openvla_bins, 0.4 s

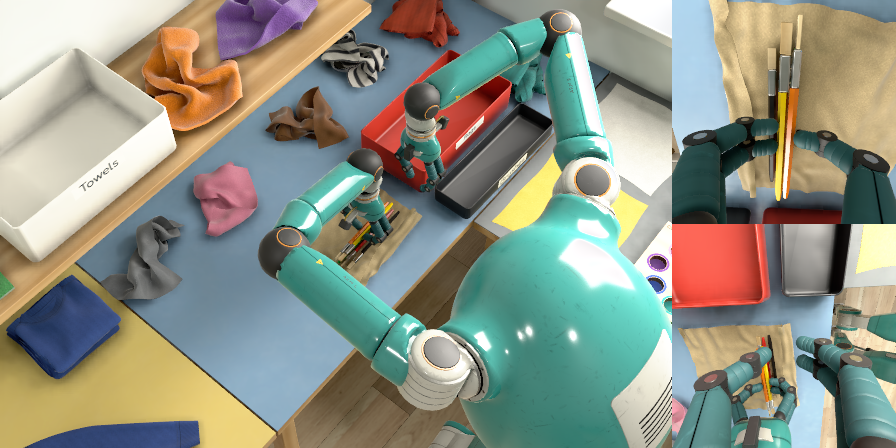R 177 -99 1862, 5 58 81, 76 51 -41, 27, tips 0 -22 146, 12 21 147, -12 21 147. L 64 19 1909, 3 56 83, -78 -50 37, 14, tips 0 18 129, 12 -13 131, -12 -13 131. Base. Camera 1614, -4 -57 -82

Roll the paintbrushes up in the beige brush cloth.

128 128 128 128 128 128 54 128 128 128 128 128 128 128 128 128 132 126 134 128 128 128 0 128 128 128 128 128 128 128 128 128 128 128 128
